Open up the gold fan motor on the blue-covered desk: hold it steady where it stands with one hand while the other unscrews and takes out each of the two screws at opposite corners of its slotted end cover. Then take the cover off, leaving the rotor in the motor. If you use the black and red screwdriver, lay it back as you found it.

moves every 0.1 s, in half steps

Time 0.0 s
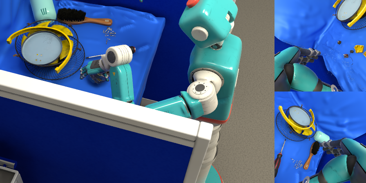C554 R505776558500600500404500527063t510492581i514569582m503570583r492570580l481569568e561770576 L478786477500600500596500473063t510508581i514431582m503430583r492430580l481431568e510786436

R502500498 L502500498
R502504498 L502504498
R502516500e494520499 L502516500e497520507
R502530500e492538499 L502530500e494540511
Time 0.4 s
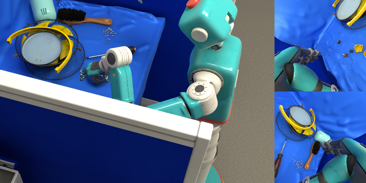C554 R505778558500600500404500527063t510492581i514569582m503570583r492570580l481569568e561772576 L478789477500600500596500473063t510508581i514431582m503430583r492430580l481431568e510788436

R502544500e490550500 L502544500e493552509
R502552498e494554501 L502554498e497558505
R502554498e494552503 L504554497e498554500
R504546497e494548501 L504546499e496546501
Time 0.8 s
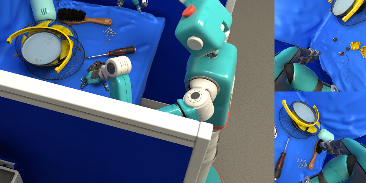C554 R505790558500600500404500527063t510492581i514569582m503570583r492570580l481569568e560783576 L478800477500600500596500473063t510508581i514431582m503430583r492430580l481431568e510800436

R504542497e492546501 L504542499e496542499
R502538500e492544499 L502538498e494538499
R502542500e492546501 L502542498e496540499
R504540497e492544501 L502540498e496538499
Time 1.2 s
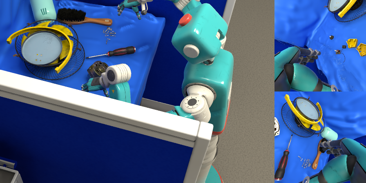C554 R505799558500600500404500527063t510492581i514569582m503570583r492570580l481569568e559793577 L478809477500600500596500473063t510508581i514431582m503430583r492430580l481431568e509809436

R504536497e492540499 L504534499e494536499
R504526497e487538498 L504526499e490532504
R504512499e487526498 L504514497e493520505
Le497506505
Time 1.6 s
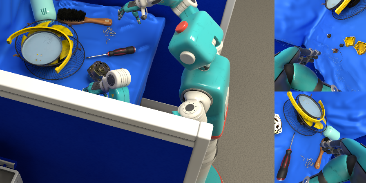C554 R505803558500600500404500527063t510492581i514569582m503570583r492570580l481569568e558800577 L478814477500600500596500473063t510508581i514431582m503430583r492430580l481431568e507815436

L504498499
hold
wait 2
R502500498 Lt500501500i500498500
Lt500506498i500493497m500495498r500498499
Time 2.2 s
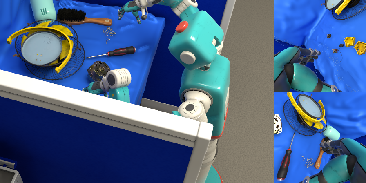C554 R505803558500600500404500527063t510492581i514569582m503570583r492570580l481569568e558800577 L478814477500600500596500473063t510508581i514430582m503430583r492430580l481431568e507815436

Lt499512493i500487492m500489494r500492496l500496497
Lt500515490i500485490m500486491r500489494l499491493
Lt499512491i500488491m500487491r500485490l498487488
Li500494494m500491493
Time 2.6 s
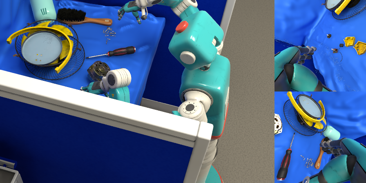C554 R505803558500600500404500527063t510492581i514569582m503570583r492570580l481569568e558800577 L478814477500600500596500473063t510522573i514417575m503417575r492419574l481424562e507815436

Li500495495r500494495l499494494
Li500497496r500498497
Lt500500499i500497496l500498497
Li500498496r500499499l500498497
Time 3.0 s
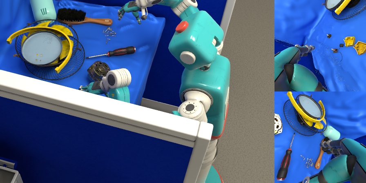C554 R505803558500600500404500527063t510492581i514569582m503570583r492570580l481569568e558800577 L478814477500600500596500473063t509525570i514414573m503412571r492413568l480418556e507815436

Li500498497
Lt501500500
L502500498
R502510500e496512499 L502510498e500510500
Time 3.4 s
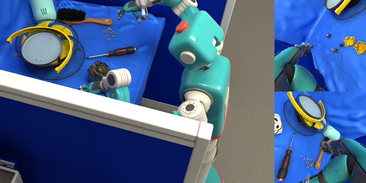C554 R505803558500600500404500527063t510492581i514569582m503570583r492570580l481569568e558800577 L478814477500600500596500473063t510525570i514413570m503412571r492412568l480418556e507815436

R502528500e494530501 L502528500e498526498
R500542498e492544501 L502544500e495540497
R500548498e492550501 L502550498e495546497
R502546498e494548503 L502546498e495544497
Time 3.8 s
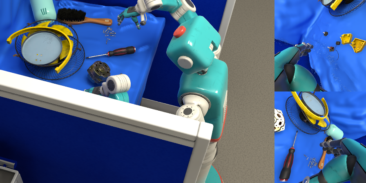C554 R505812558500600500404500527063t510492581i514569582m503570583r492570580l481569568e557808578 L478822477500600500596500473063t510525570i514412570m503412571r492412568l480418555e507822435

R504538499e492544501 L504536499e494538499
R506522499e488534500 L504520499e492526503
hold
hold
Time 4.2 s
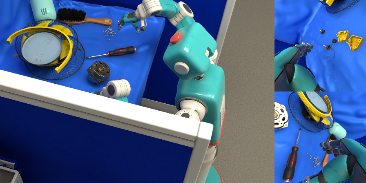C554 R505817558500600500404500527063t510492581i514569582m503570583r492570580l481569568e556815578 L478827477500600500596500473063t510525570i514412570m503412571r492412568l480418555e506828435

hold
hold
R502500498
R500504500500506500500t500505501i500495501m500495500r500495500l500496502 L501502506504504499500
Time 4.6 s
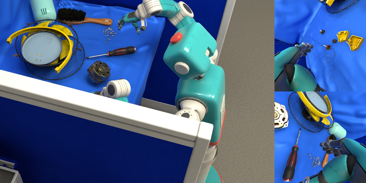C554 R505817558500600500404500527063t510492581i514569582m503570583r492570580l481569568e556815578 L478827477500600500596500473063t510525570i514412570m503412571r492412568l480418555e506828435

R498512502498516502500e504500501 L497508521513512496500e501502496
R497522505497524505500t500506500i500494500m500495500r500495500e509500503 L493514532521518492500e503506493
R504498497500500500500t500505500i500496500m500495500r500495500e493502497 L504498497500500500500
Rt500504500i500496500m500495500r500495500l500496502e489502496
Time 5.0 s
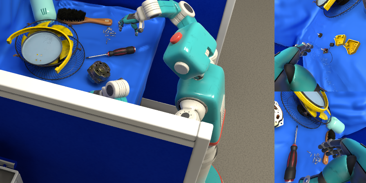C554 R505819558499600499406500535054t510499582i514562583m503564583r492564580l481565570e557815578 L478828480501600504595500469063t510525570i514412570m503412571r492412568l480418555e506828435

Rt500505500i500498500m500498500
Rt500506500i500497500m500499500
R502500498t500506500i500497500m500499500
Rt500498500i500500499 L502500498
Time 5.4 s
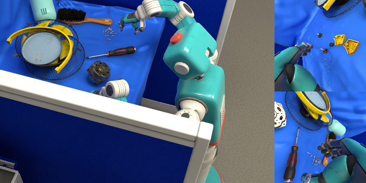C554 R505818558500600499405500532045t510505582i514559583m503561583r492560580l481561571e557815578 L478828480502600504595499469063t510525570i514412570m503412571r492412568l480418555e506828435

R500506500500506502500i500501500 L496502513502502500500e497496507
R498514502498518502500t500496500e504498501 L490504536506506499500e494488511
R497520505496524503500e504498501 L486506551510508496500e491484520
R495522507497526505500 L487506555511508496500e489490530
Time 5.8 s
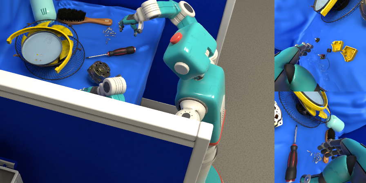C554 R504821559498600498409499542048t510502582i514560583m503560583r492560580l481561571e558814578 L476829486503600507594499466063t510525570i514412570m503412571r492412568l480418555e505826437

R495524505497526505500 L486506551513508496500
R497522505496528503500 L488510547515512495500
R497522505498528502500 L492512538521518494500
R496522503499526504500 L495516531525520494500
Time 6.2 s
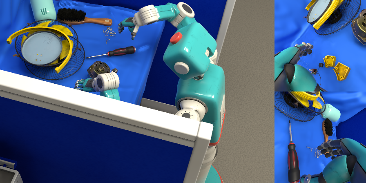C554 R503826560495600497420498559048t510502582i514560583m503560583r492560580l481561571e557816578 L473831497509598518590500457063t510525570i514412570m503412571r492412568l480418555e503828442

R496522503497526505500 L494516527527522491500
R497522505497526505500 L495518529529524491500
R497522505496526503500 L495518529529524491500
R497522505496526503500e493498497 L495518529529522491500
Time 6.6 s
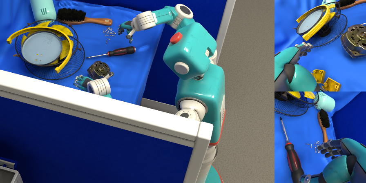C554 R501831561492600495433498574048t510502582i514560583m503560583r492560580l481561571e556818578 L472835504519592535582505443063t510525570i514412570m503412571r492412568l480418555e504833443

R495522505499528504500e493494497 L495518529529522491500
R497522505499528504500e489506496 L494518527527524491500
R497522505497526505500e487508494 L494518527527524491500
R497522505496526503500e489504496 L495518529529522489500
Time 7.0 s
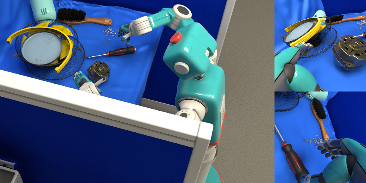C554 R500836563488599495449498586048t510502582i514560583m503560583r492560580l481561571e555819578 L471839511533581548571512431063t510525570i514412570m503412571r492412568l480418555e505838448

R495520505496526503500e487500494 L495516529529522489500
R494522503497526505500e487500494 L495518529527522491500
R496522503497526505500e487500494 L495518529527522491500
R497522505497526505500e489496494 L495518529529524491500
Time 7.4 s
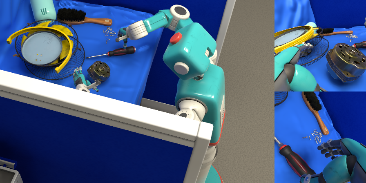C554 R498841564485599495467499594048t510502582i514560583m503560583r492560580l481561571e553818577 L469843518547567557561522424063t510525570i514412570m503412571r492412568l480418555e505840456

R498516502498520502500 L498512523521518494500
hold
L506500499
L505498495500500500500
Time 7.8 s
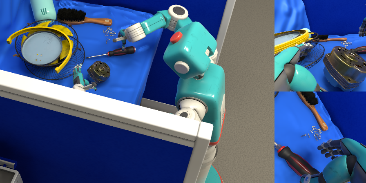C554 R498843564483599496475500597048t510502582i514560583m503560583r492560580l481561571e553818576 L468844521554560559555528421063t510525570i514412570m503412571r492412568l480418555e505837462

hold
hold
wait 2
R504496497 L507496495
L509496494
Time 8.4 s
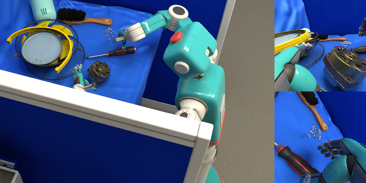C554 R498843564483599496475500597048t510502582i514560583m503560583r492560580l481561571e553818576 L469844521554560559555528421063t510525570i514412570m503412571r492412568l480418555e505837462

hold
hold
R502502498 L506500499
R502518498 L512506508498502500500
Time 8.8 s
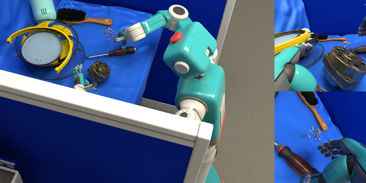C554 R498843564483599496475500597048t510502582i514560583m503560583r492560580l481561571e553818576 L469844520554560559555528421063t510525570i514412570m503412571r492412568l480418555e505838461

R502534498 L517514519496506501500
R502542498500502500500 L520518523496508501500
R502544498 L520518523496508503500
R502536498 L519514517496506503500
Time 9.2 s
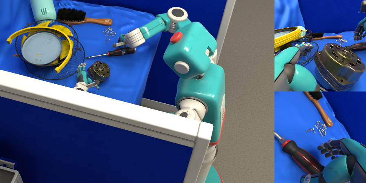C554 R498851564483599496476500597048t510502582i514560583m503560583r492560580l481561571e553821576 L472847525556562555551526418063t510525570i514412570m503412571r492412568l480418555e506838465

R502526500 L516510513498504500500
R504518499 L514508510
R504514497 L512506508
L509504503
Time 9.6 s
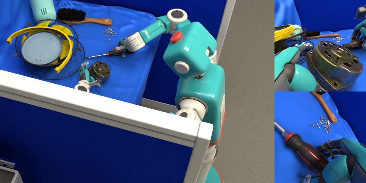C554 R498857564483599496476500597048t510502582i514560583m503560583r492560580l481561571e554823577 L474850529557563553549525417063t510525570i514412570m503412571r492412568l480418555e507838467

L506500499
R502498498
Lt500498502i500506504m500505504r500505504l501505505
Lt500496504
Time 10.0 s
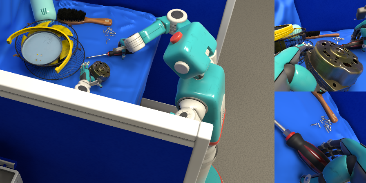C554 R498857564483599496476500597048t510502582i514560583m503560583r492560580l481561571e553824577 L474850529557563553549525417063t510524571i514415572m503414573r492414570l481421559e507838467

Li500505504m500505504r500505504l501505505
Li500504503m500505503r500505504l500505504
Lt500499500i500504503m500505503r500505504l500509507
Lt500503497i500505503m500505503r500505503l500509506
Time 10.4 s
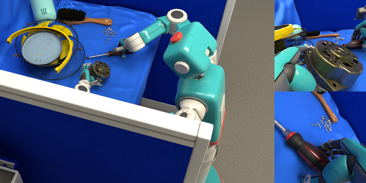C554 R498857564483599496476500597048t510502582i514560583m503560583r492560580l481561571e553824577 L474850529557563553549525417063t510521573i514421576m503420577r492420575l481430567e507838467

Lt500503497i500505503m500505503r500506503
Li500505503m500504503r500506503
Li500502502m500504503r500505503l500504502
Li500498499m500505503r500504503l500504502
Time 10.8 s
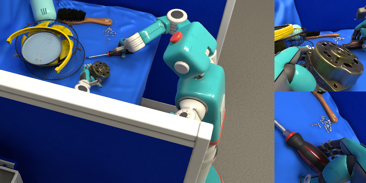C554 R498857564483599496476500597048t510502582i514560583m503560583r492560580l481561571e553823577 L474850529557563553549525417063t510524571i513424579m503425580r492427579l482436570e507838467

Lm500505503r500504502l500504502
Lm500506502r500505501l500504501
Lt500495504i500507503m500503500r500502501l500494497
Lt500494504i500508504r500501500
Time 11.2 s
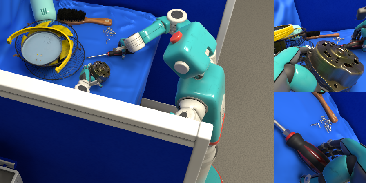C554 R498857564483599496476500597048t510502582i514560583m503560583r492560580l481561571e554823577 L474850529557563553549525417063t510522573i513425579m503427581r492428580l481437570e507838467

hold
Lt500495502i500506502m500505501r500502501l500499500
Li500506502r500501500
hold
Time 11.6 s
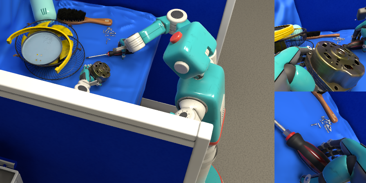C554 R498857564483599496476500597048t510502582i514560583m503560583r492560580l481561571e554823577 L474850529557563553549526417063t509516576i513428580m503428581r492429580l481433569e507838467

Lr500502501
Lr500501500
Lt499500500
Rt500504500i500496500m500495500r500495500l500496501 Lr500502501
Rl500495501 Lr500501500
Rt500504500i500496500m500495500r500495500l500494500
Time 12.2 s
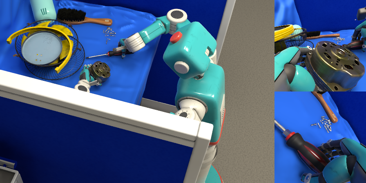C554 R498857564483599496476500597041t510505582i514556583m503556583r492556580l482557572e554823577 L474850529557563553549526417063t509516576i513428580m503428581r492429580l481434569e507838467

Rt500504500i500496500m500495500r500495500l500496500 Lr500502500
Rt500504500i500496500m500495500r500495500l500496500 Lr501500500
Rt500504500i500495500m500495500r500495500l500495500
Rt500504500i500495500m500495500r500495500
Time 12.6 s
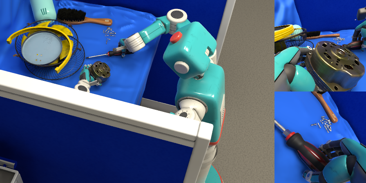C554 R498857564483599496476500597032t510509582i514551583m503550583r492550580l482551572e554823577 L474850529557563553549526417063t509516576i513428580m503428581r492429579l481434569e507838467

Rt500504500i500495500m500495500r500495500l500496500
Rt500504500i500494500m500495500r500495500l500495500 Lt499501500r499500500
Rt500502500i500494500m500495500r500495500l500495500
Rt500508499i500495499m500498499r500495500l500495500 Li501505502
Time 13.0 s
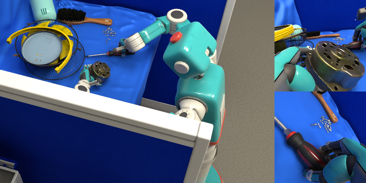C554 R498857564483599496476500597026t510510582i514547583m503546583r492544580l481545572e554823577 L474850529557563553549526417063t508517576i513428580m503428581r492428579l481434569e507838467

Rt502527491i500488496m500495498 Lt500499500
Rt505541478i499480492m500491496l501498500
R502498498t506542473i499478490m500489495r501493497l501497499 Lt501499500i500505502
Rt504540474i500474488m501486494r501491497l501496499
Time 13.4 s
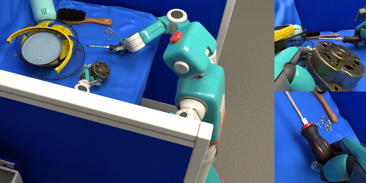C554 R498857564483599496476500597000t513530576i513541581m503537579r492539579l482544572e554824577 L474850529557563553550525417063t508516576i514428581m503428582r491428579l481434569e507838467

Rt501522486i502476488m501491497r500495498l501495499
R502498498m500495499l500494499 Li500506502
Rm500497500r500499500l499494499
Rt501525484i500480490r500498500
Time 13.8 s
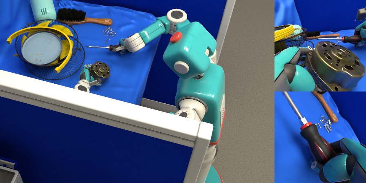C554 R498857564483599496476500597000t512527578i513539580m503534579r492536578l482543572e553824577 L474850529557563553549526417063t508516576i514428581m503428582r491428579l481434569e507838467

R502492498
R502484498
R502476498i500481491m500497498r500498500
R504468497
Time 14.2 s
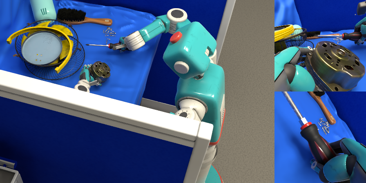C554 R498854564483599496476500597000t512527578i513539580m503534579r492535579l482543572e553823577 L474850529557563553549526417063t508516576i514428581m503428582r491428579l481434569e507838467

R504458497t500525484r500497499 Lt501500500
R502450498
R502450498r501496498l500495499
R502456498e493474497
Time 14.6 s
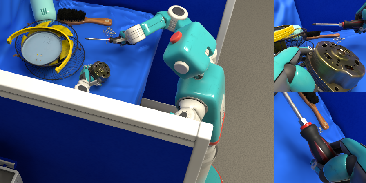C554 R498844564483599496476500597000t512527578i513539580m503534579r492534578l482542572e553819576 L474850529557563553549526417063t509516576i514428581m503428582r491428579l481434569e507838467

R502474498e493482497
Rt500524485m500497498
hold
hold
R504498497 Li499505501
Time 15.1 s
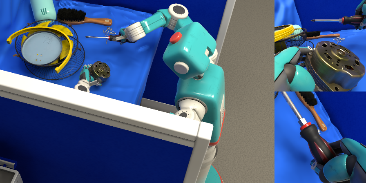C554 R498842564483599496476500597000t512526578i513538580m503533578r493534578l482542571e553816576 L474850529557563553549526417063t509516576i514428581m503429582r491428579l481434569e507839467

R503498495498500500500
R507496483492504499500
R512494465483510497500t500525485i500482492l499495500e489484494 Li500505502m501504501
R516492453475512496500t501524486i500485493r500497498e486478492
